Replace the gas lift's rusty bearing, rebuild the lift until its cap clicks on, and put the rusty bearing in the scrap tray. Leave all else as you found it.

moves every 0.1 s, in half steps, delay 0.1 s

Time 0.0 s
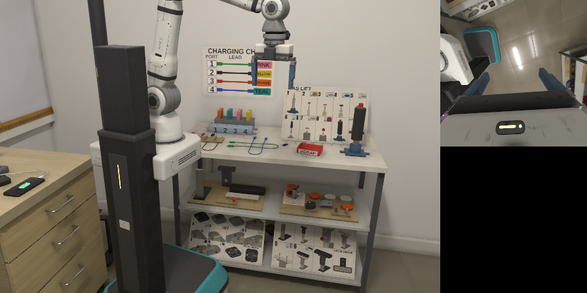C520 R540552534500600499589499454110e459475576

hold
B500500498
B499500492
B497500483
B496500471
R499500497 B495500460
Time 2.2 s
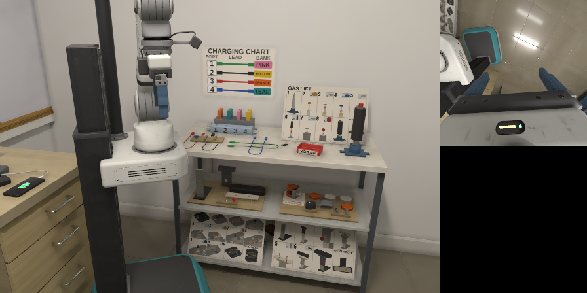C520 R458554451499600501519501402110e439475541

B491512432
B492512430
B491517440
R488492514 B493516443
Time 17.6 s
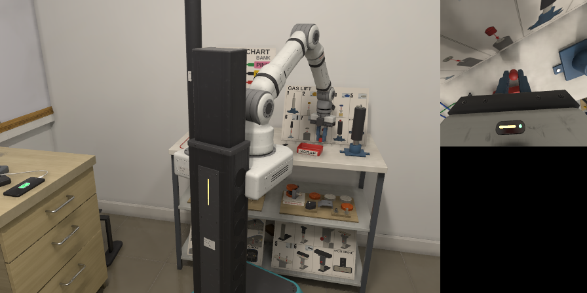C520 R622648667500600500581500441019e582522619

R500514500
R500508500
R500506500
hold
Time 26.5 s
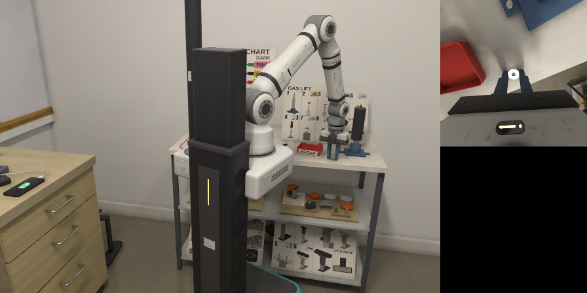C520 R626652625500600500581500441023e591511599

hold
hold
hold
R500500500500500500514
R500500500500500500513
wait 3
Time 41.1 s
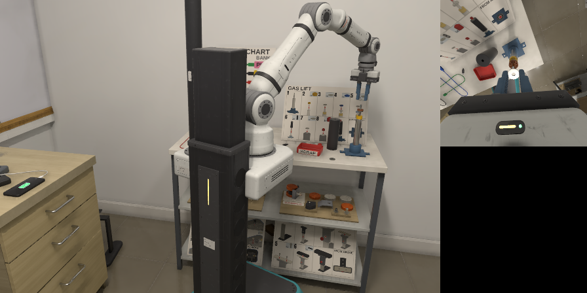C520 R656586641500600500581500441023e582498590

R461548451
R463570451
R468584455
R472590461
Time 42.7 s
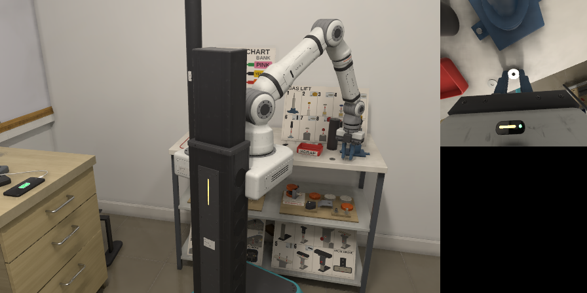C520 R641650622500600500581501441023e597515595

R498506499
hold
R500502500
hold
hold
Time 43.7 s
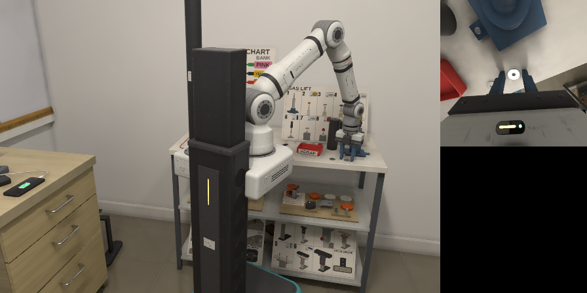C520 R641652622500600500581500441036e598516595

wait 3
R500492500
R500478500
R500452500
R502428501
R505410504
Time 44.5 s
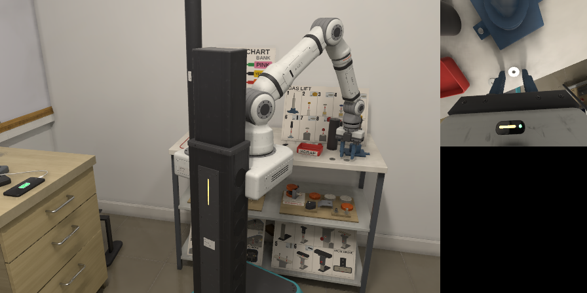C520 R641645622500600500581500441036e594510593

R505402508
R508400512
R511400515
R516400519
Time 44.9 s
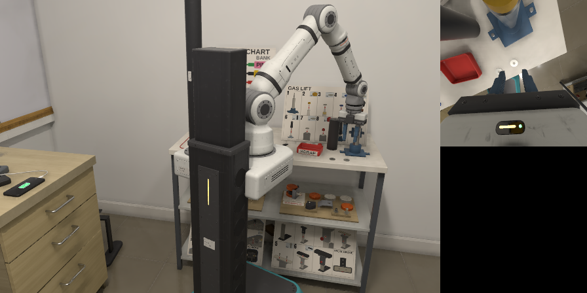C520 R642624624500600500581500441036e585499588

R519402524
R521406529
R526410533
R532412540
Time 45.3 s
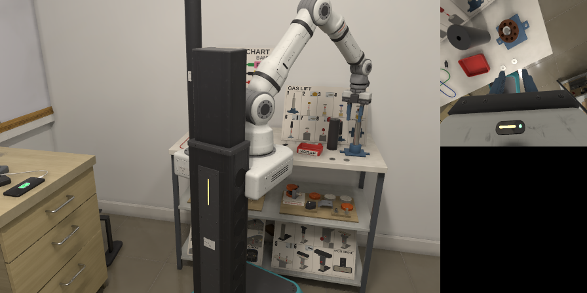C520 R646605628500600500581500441036e581496586

R534420545
R537442549
R537466549
R528502539
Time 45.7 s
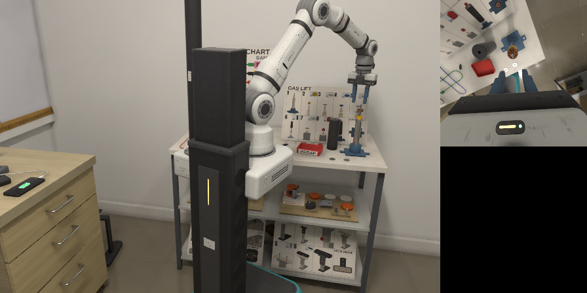C520 R654587639500600500580500441036e583499590

R519532524
R509546510
R503546503
R500534500
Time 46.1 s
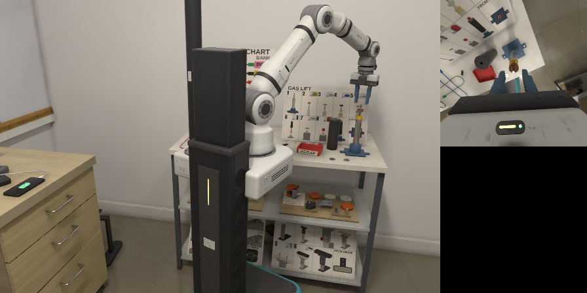C520 R657594644500600500580500441036e587504594

R498522499
R501512498
R500508500
R500506500
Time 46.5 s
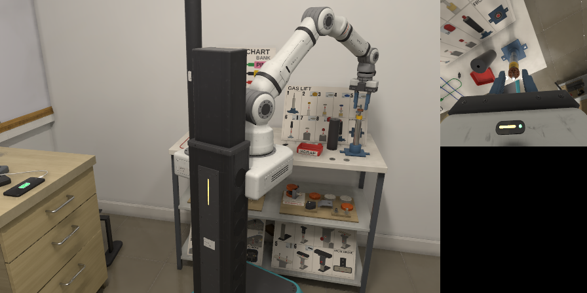C520 R657598644500600500581500441036e587505594

hold
hold
hold
R500500500500500500464
hold
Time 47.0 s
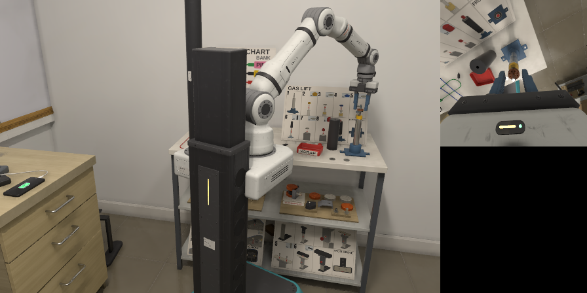C520 R657599644500600500580500441036e588505594

hold
hold
hold
hold
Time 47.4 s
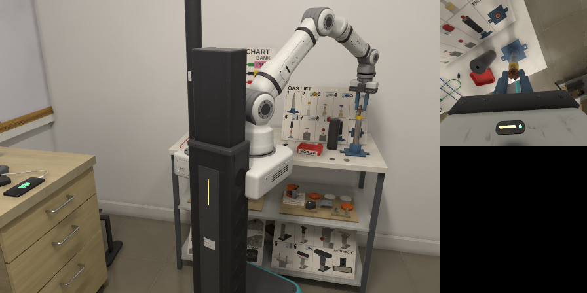C520 R657599644500600500580500441024e588505594

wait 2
R500494500
R500486500
R500480500
R501476498
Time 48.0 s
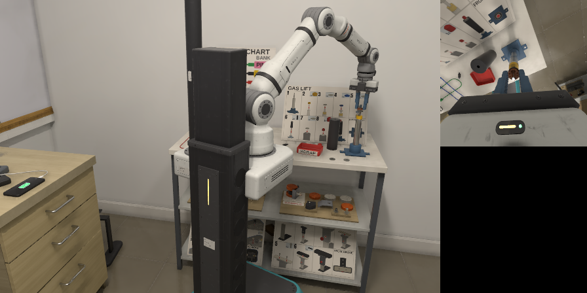C520 R657597644500600500580500441023e587505594

R501474498
R500474500
R500470500
R498466499
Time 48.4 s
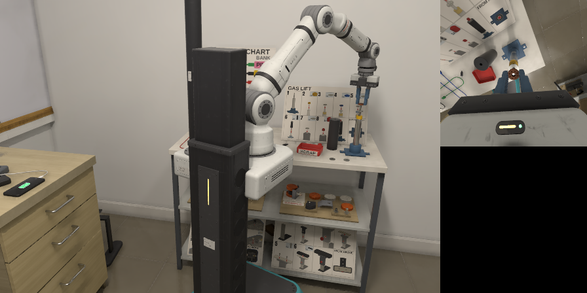C520 R657591644500600500580500441023e586503593

R488462498
R474464496
R446484494
R424510492
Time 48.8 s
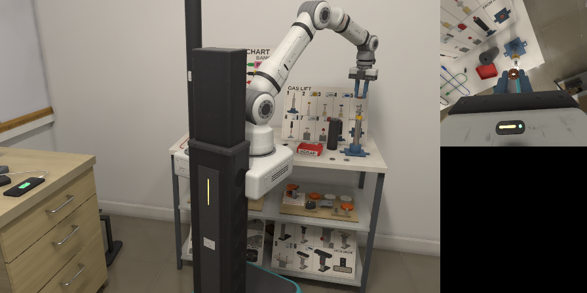C520 R651585643500600500580500441023e580497591

R411534492
R409548491
R412556490
R414560490
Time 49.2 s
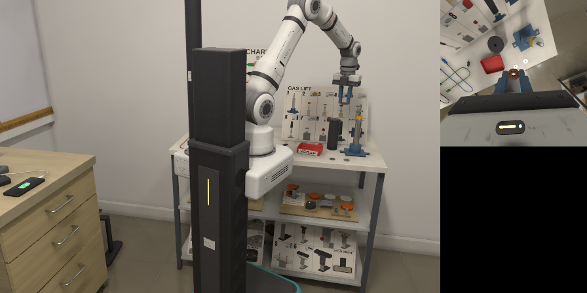C520 R632594641500600500581500441023e571490589

R416564491
R418566490
R418568490
R420568491
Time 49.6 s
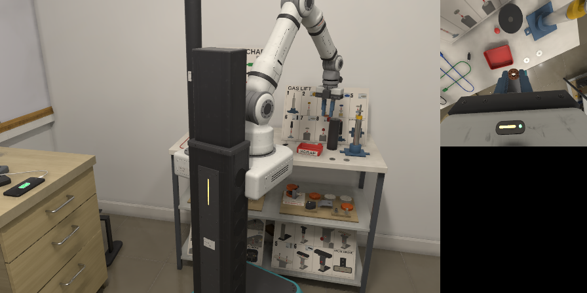C520 R615609639500600500581500441023e566489590

R422570491
R424574490
R426576491
R428576492
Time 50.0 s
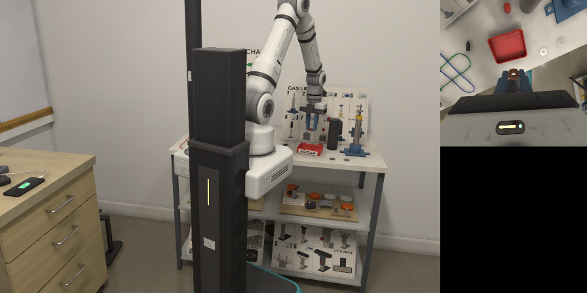C520 R600623638500600500581500441023e564490594

R433578491
R437580491
R447580493
R461576496
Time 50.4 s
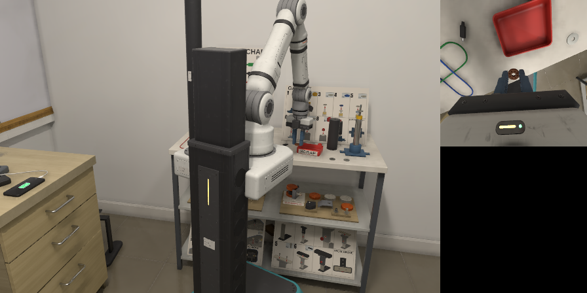C520 R585643636500600500581500441023e565498607

R479554498500500500500
R492530499
R499514497
R501510498
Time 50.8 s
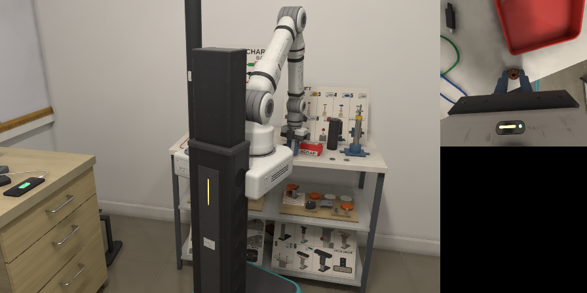C520 R582651636500600500581500441023e567504613

R502506501
hold
hold
R500500500
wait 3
R500500500500500500514
R500500500500500500513
hold
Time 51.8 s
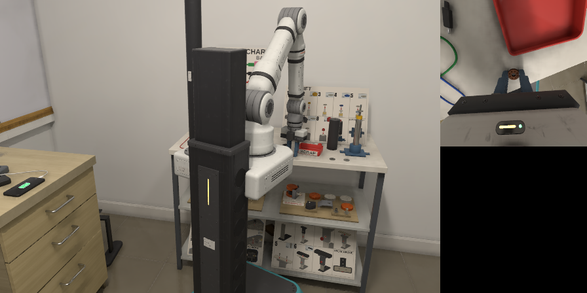C520 R582652636500600500581500441023e567504613

hold
hold
hold
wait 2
R500488500
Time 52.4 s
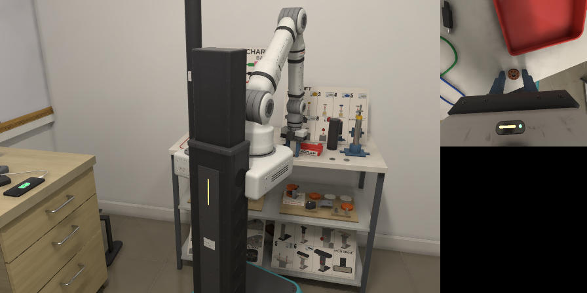C520 R582652636500600500581500441036e567504613

R497476503
R480462512
R460456521
R433458534
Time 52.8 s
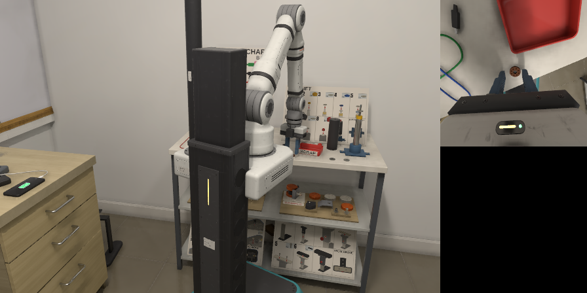C520 R579646637500600500581500441036e561499610

R414464544
R405470551
R403476553
R403480553
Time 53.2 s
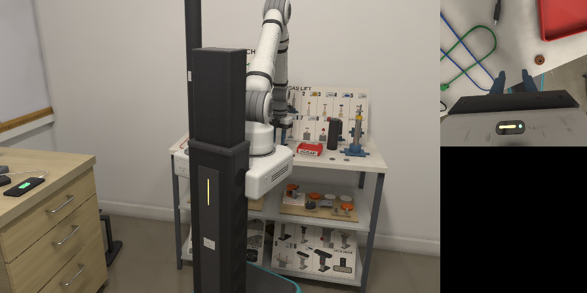C520 R561638647500600500581500441036e546495612

R403484553
R401486552
R401488552
R400492554
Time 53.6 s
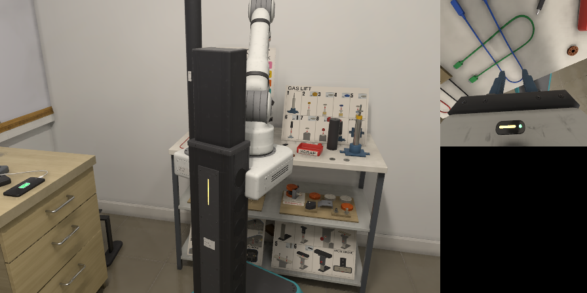C520 R540635658500600500581500441036e533495614

R400494554
R402494554
R403496553
R401498552
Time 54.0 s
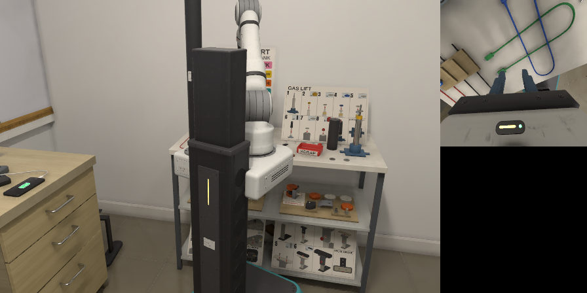C520 R518633670500600500581500441036e521498618

R400500554
R400502554
R403504553
R403508553
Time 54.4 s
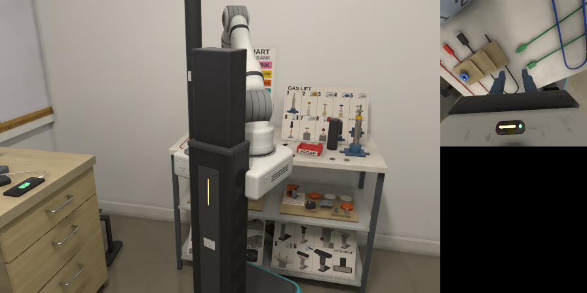C520 R497633681500600500581500441036e509505623

R403512553
R406520550
R414526544
R443528532500500500500
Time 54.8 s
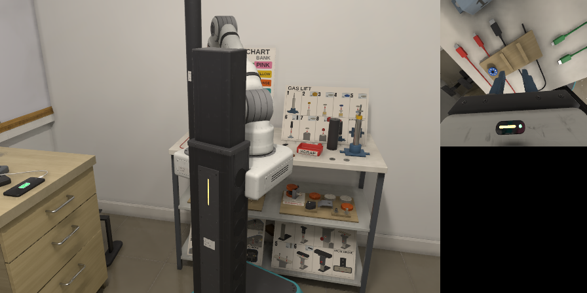C520 R478636691500600500581500441036e501513627

R472524517
R489516506
R495508502
R497506501
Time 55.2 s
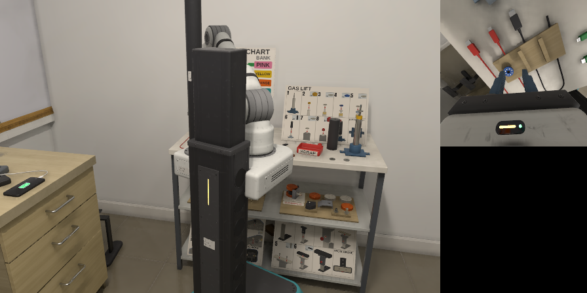C520 R470641695500600500581500441036e495521631

hold
R498502499
hold
hold
